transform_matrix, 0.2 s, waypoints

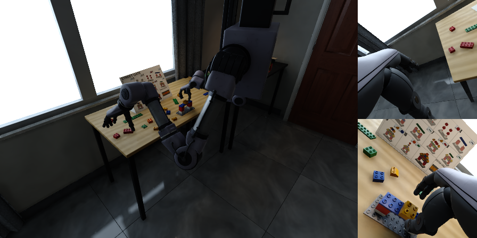R 447 -338 111, 0 0 -100, 97 -25 0, 54, tips 15 13 124, 24 81 125, 5 81 125, -11 40 66, -27 38 59. L 460 340 288, 0 0 -100, -100 0 0, 96, tips 15 12 123, 26 -105 124, 5 -106 125, -16 -106 122, -40 -102 103. Base. Camera -90 862 789, 37 -75 -55, -90 -44 -1
right matrix: 0.246 0.969 -0.002 0.447 0.969 -0.246 0.003 -0.338 0.003 -0.002 -1.000 0.111; gripper: 0.054; thumb: 0.015 0.013 0.124; index: 0.024 0.081 0.125; middle: 0.005 0.081 0.125; ring: -0.011 0.040 0.066; little: -0.027 0.038 0.059
left matrix: 0.000 -1.000 0.000 0.460 -1.000 0.000 -0.001 0.340 0.001 0.000 -1.000 0.288; gripper: 0.096; thumb: 0.015 0.012 0.123; index: 0.026 -0.105 0.124; middle: 0.005 -0.106 0.125; ring: -0.016 -0.106 0.122; little: -0.040 -0.102 0.103
base: 0.000 0.000 0.000

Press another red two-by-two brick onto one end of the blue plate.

right matrix: 0.354 0.935 0.000 0.478 0.935 -0.354 0.003 -0.334 0.003 -0.001 -1.000 0.141; gripper: 0.055; thumb: 0.015 0.012 0.124; index: 0.023 0.082 0.125; middle: 0.005 0.082 0.125
left matrix: 0.000 -1.000 0.001 0.460 -1.000 0.000 -0.001 0.340 0.001 -0.001 -1.000 0.289
